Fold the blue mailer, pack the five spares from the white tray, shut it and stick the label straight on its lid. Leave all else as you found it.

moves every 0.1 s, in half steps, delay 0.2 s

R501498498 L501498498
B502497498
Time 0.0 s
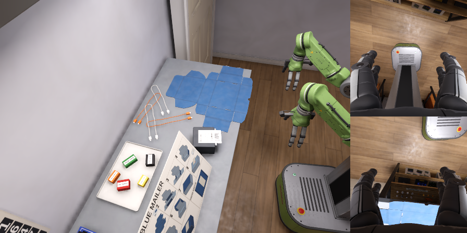C552 R644735487500600500485500401126t518426647i518574647m482574647r482426647e693700433 L618727393500600500515500599126t518574647i518426647m482426647r482574647e669693343

B505489495
R502500501 L502500501 B511477489
B516465484
B520456479
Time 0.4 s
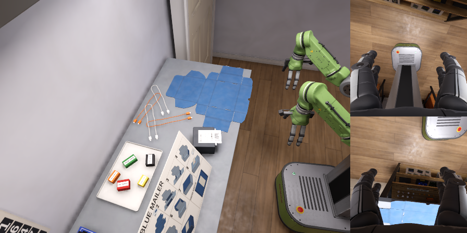C552 R645734491500600501484501401126t518426647i518574647m482574647r482426647e692700439 L617727398500600501517499599126t518574647i518426647m482426647r482574647e667692349

B523449476
B526444474
B527442473
B526443472
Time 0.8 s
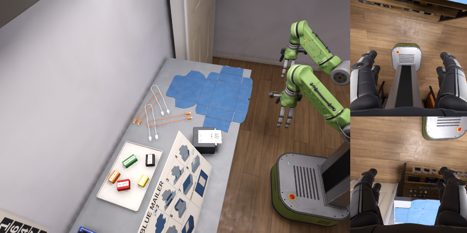C552 R647735519500600500477500403126t518426647i518574647m482574647r482426647e691700462 L613727429500600500523500597126t518574647i518426647m482426647r482574647e660692374

B525445473
B523450476
B519458480
B515467485
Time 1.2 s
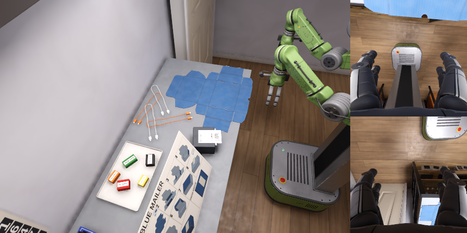C552 R652736549500600500469500405126t518426647i518574647m482574647r482426647e691700488 L611727461500600500531500595126t518574647i518426647m482426647r482574647e653692403

B510478490
B505490495
hold
hold
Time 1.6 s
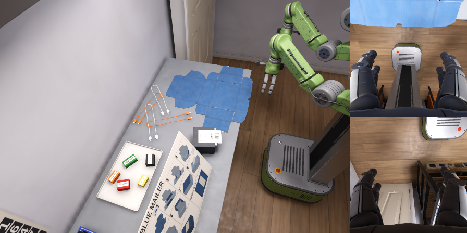C552 R655736562500600499466499406126t518426647i518574647m482574647r482426647e692700499 L611727476500600499534501594126t518574647i518426647m482426647r482574647e652692415

hold
hold
hold
hold
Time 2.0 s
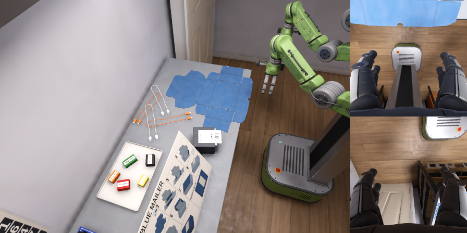C552 R655735561500600500466500406126t518426647i518574647m482574647r482426647e692700500 L611727474500600500534500594126t518574647i518426647m482426647r482574647e651692416

hold
hold
R457486493504500510500t500502500i500499500m500499500r500501500 L458490491504500510500t500498500i500502500m500502500r500498500
R412478491507500518500t500507500i500493500m500493500r500507500e480512517 L413482490507500520500t500493500i500507500m500507500r500493500e489506506
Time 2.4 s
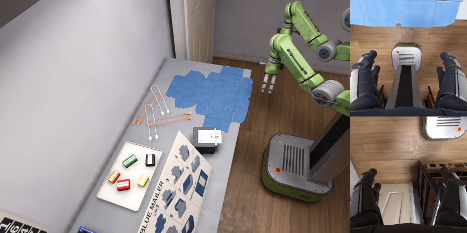C552 R655735561500600500466500406126t518426647i518574647m482574647r482426647e692700500 L611727475500600500534500594126t518574647i518426647m482426647r482574647e651692416

R393474492509500521500t500512500i500488500m500488500r500512500 L394478490510500524500t500488500i500512500m500512500r500488500
R393474492508500523500t500511500i500489500m500489500r500511500 L392478489510500524500t500489500i500511500m500511500r500489500
R394474490507500525500t500509499i500490499m500490499r500510499 L394478490509500525500t500491500i500511500m500511500r500489500
R394472490507500525500t500506500i500489500m500489500r500511500e464512518 L396478489508500527500t500494500i500511500m500511500r500489500
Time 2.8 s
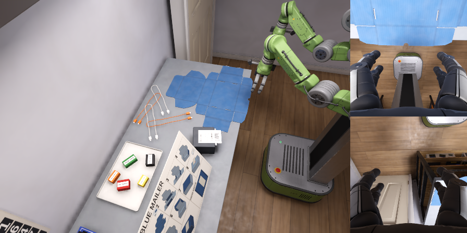C552 R634731560486599505466500406109t518437647i518563647m482563647r482437647e686704504 L590723473485599506534500594110t518563647i518437647m482437647r482563647e646694418

R394472490509500525500t500505500i500489500m500489500r500511500 L395476486510500528500t500495500i500511500m500511500r500489500
R394472488509500525500t500505500i500495500m500495500r500505500 L395476486510500528500t500495500i500504500m500504500r500496500
R394472490510500524500t500506500i500496500m500496500r500504500 L394478488511500526500t500494500i500504500m500504500r500496500
R394472490510500524500t500507500i500497500m500497500r500503500 L394480488511500526500t500493500i500504500m500504500r500496500
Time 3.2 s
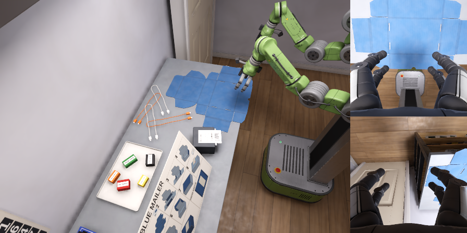C552 R611725559470595511466500406091t518445647i518551647m482551647r482449647e678707508 L567719472468594511534500594091t518555647i518448647m482448647r482552647e638697420

R394472490509500525500t500504501i500487500m500487500r500513500 L392478487510500528500t500496501i500513500m500513500r500487500
R395472491509500525500t500498500i500499500m500499500r500501500 L394478488510500528500t500502500i500501500m500501500r500499500
R395472491509500525500t500502500i500500499m500500499r500500499 L396476489510500528500t500498500i500499500m500499500r500501500
R395472491509500525500i500504500m500504500r500496500 L394476488510500528500t500498499
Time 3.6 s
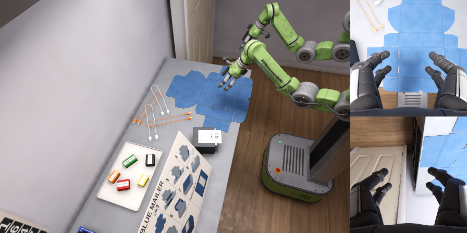C552 R587720558456588517466501406078t518450647i518544647m482544647r482456647e667709511 L544715470452586517534500594078t518550647i518456647m482456647r482544647e629698421

R394474490509500525500 L394478488511500526500
R394474490509500525500 L394480488511500526500
R394474490509500525500 L396480489510500528500
R395474491509500525500 L396478489510500528500
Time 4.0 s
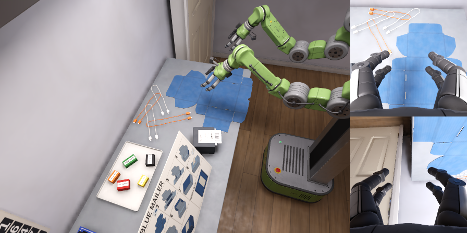C552 R564715556442579521466501406080t518452647i518548647m482548647r482452647e657708512 L520710469438575523534500594080t518548647i518452647m482452647r482548647e620698421

R395474491509500525500 L396478489511500526500
R395474491509500525500 L394478488511500526500
R394474490509500525500 L394478488510500528500
R394474490509500525500 L403480488511500526500
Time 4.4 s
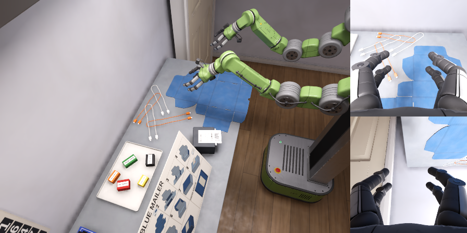C552 R541709555430567526466501406080t518452647i518548647m482548647r482452647e647704512 L497706467426561527534500594080t518548647i518452647m482452647r482548647e610695421

R395474493509500525500 L440486492507500518500
R404474492508498523500 L481492494
R442482493506498518500e474476500 Le496508500
hold
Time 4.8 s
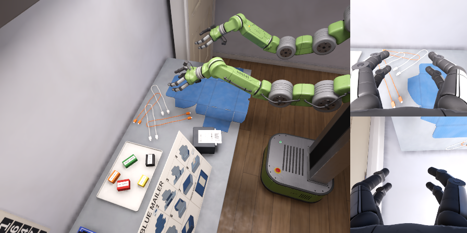C552 R518704554421553529466500406080t518452647i518548647m482548647r482452647e637697511 L483703466419551529534500594080t518548647i518452647m482452647r482548647e604692420

R503498499
hold
hold
hold
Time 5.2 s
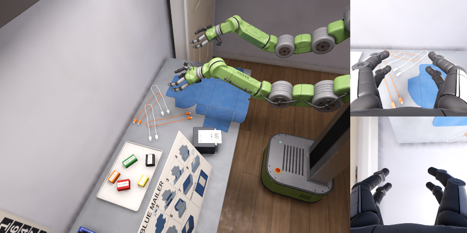C552 R515703553418550529466500406080t518452647i518548647m482548647r482452647e636696511 L484703465419550529534500594080t518548647i518452647m482452647r482548647e604693420

L501498498
L498494495498498504500
L491486485494496510500
L484476476489494517500
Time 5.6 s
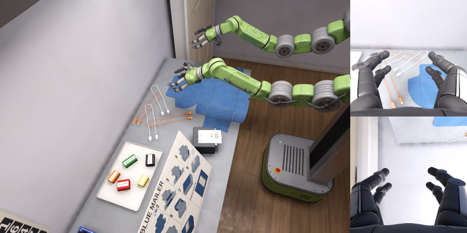C552 R515703553418550529466500406080t518452647i518548647m482548647r482452647e636696511 L483703465418549529534501594080t518548647i518452647m482452647r482548647e604693420

L475466466486492522500
L471454460483490530500
L469442455477490538500
L471430455471490544500e497498497
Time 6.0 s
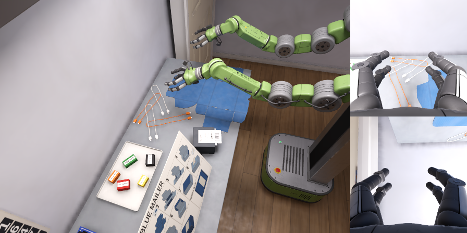C552 R515703553418550529466500406080t518452647i518548647m482548647r482452647e636696511 L477696458410538520527515595080t518548647i518452647m482452647r482548647e604694420

L476418459466492549500e497494497
Re497496501 L485406468462494554500e500494496
L495402481459498556500e498500495
L506400500452504558500e496502494
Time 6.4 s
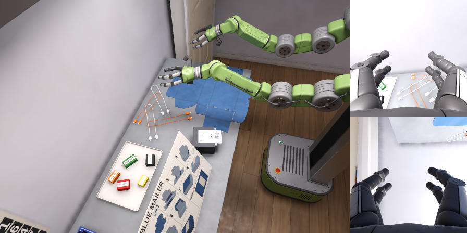C552 R515703553418550529466500406080t518452647i518548647m482548647r482452647e636696511 L471678450401508509512544589080t518548647i518452647m482452647r482548647e604693419

L519404523447510558500e497502492
Re497496501 L531418545441518558500e499500493
L543440568434524553500
L552466587430530547500
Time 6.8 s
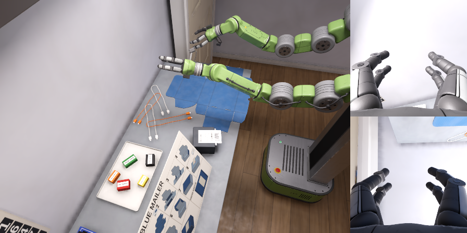C552 R515703553418550529466500406080t518452647i518548647m482548647r482452647e636696511 L474657454406472520492575566080t518548647i518452647m482452647r482548647e604693417

L561494604426536541500e495502496
L569522616425542534500e494504500
L572552617425544525500e495500502
L574578607423546518500e494494504
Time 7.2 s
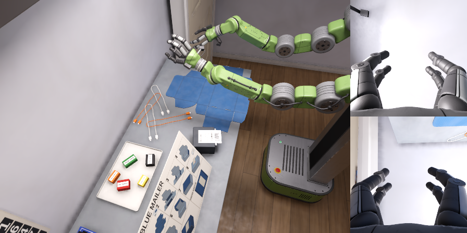C552 R515703553418550529466500406080t518452647i518548647m482548647r482452647e636696511 L486656477425467558476594524080t518548647i518452647m482452647r482548647e605693417

L574602587422544511500e491492505
L571620563422540504500
L565630536421536497500
L560636508421530493500
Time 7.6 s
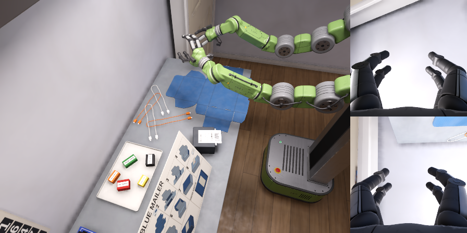C552 R515703553418550529466500406080t518452647i518548647m482548647r482452647e636696511 L502677497449502586468592479080t518548647i518452647m482452647r482548647e605693418

L552634480421526491500e494486508
L545628456424520490500e492490508
L537610437427516489500e492488510
L533594427431512488500e494486510
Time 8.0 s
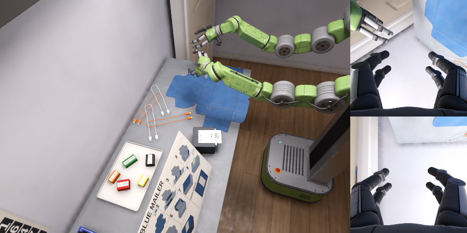C552 R515703553418550529466500406080t518452647i518548647m482548647r482452647e636697511 L513707494466552579465570438080t518548647i518452647m482452647r482548647e605692418

L527578420436506488500e492486510
L523560419442504489500e494488508
L520544422449502492500e492490508
L517532429456500492500e493492506
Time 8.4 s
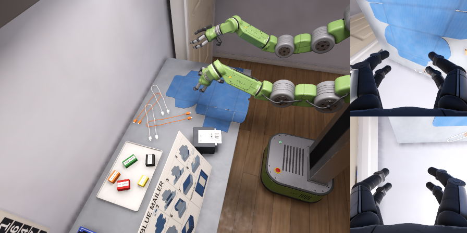C552 R515703553418550529466500406080t518452647i518548647m482548647r482452647e636696511 L518726476475584548465539415080t518548647i518452647m482452647r482548647e605691419

L515522439464500493500
L511514453472500495500
L509506467480500496500
L506502481488500497500
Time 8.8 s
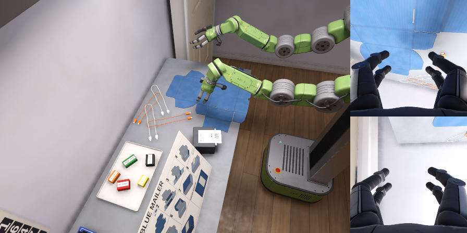C552 R515703553418550529466500406080t518452647i518548647m482548647r482452647e636696511 L521731463479595525466517408080t518548647i518452647m482452647r482548647e605690420

hold
hold
hold
hold
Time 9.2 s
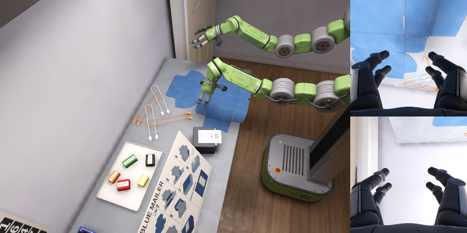C552 R515703553418550529466500406080t518452647i518548647m482548647r482452647e636696511 L521732460480596520466512407080t518548647i518452647m482452647r482548647e604689420

L504498500
L506496500
hold
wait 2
R502496501
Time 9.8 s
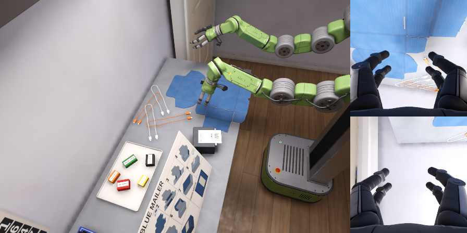C552 R515703553418550529466500406080t518452647i518548647m482548647r482452647e636696511 L522732460480596520466512407080t518548647i518452647m482452647r482548647e605689420

R501492507507500499500
R501486518520500500500
R501478529534500501500
R502468538546500500500
R503454545559500499500
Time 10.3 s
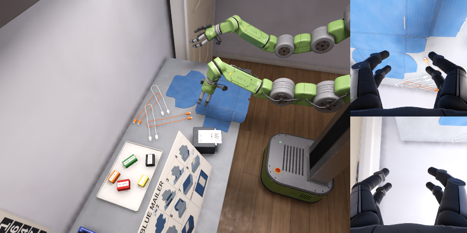C552 R515700557418546536467513407080t518452647i518548647m482548647r482452647e636696511 L522732460480596520466512407080t518548647i518452647m482452647r482548647e605689420

R502440546572500498500
R501430544585498494500e499494497
R501416533597498491500e499492497 Le497496501
R501404518610498486500
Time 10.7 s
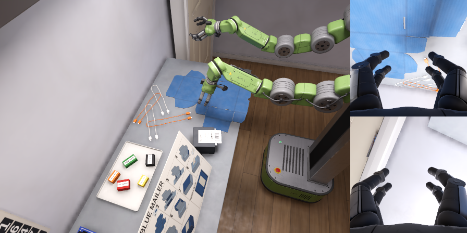C552 R514688568419525553469558425080t518452647i518548647m482548647r482452647e636696511 L522732460480596520466512407080t518548647i518452647m482452647r482548647e605689420

R497400497621496481500
R491396470630496479500
R485406442637496473500
R479424411646494468500
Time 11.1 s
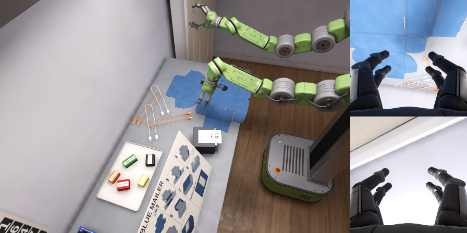C552 R513666568418487556482598496080t518452647i518548647m482548647r482452647e636696510 L522732460480596520466512407080t518548647i518452647m482452647r482548647e605689420

R474452387652494464500
R472486371655492461500
R473516367653488462500
R481542375645482465500
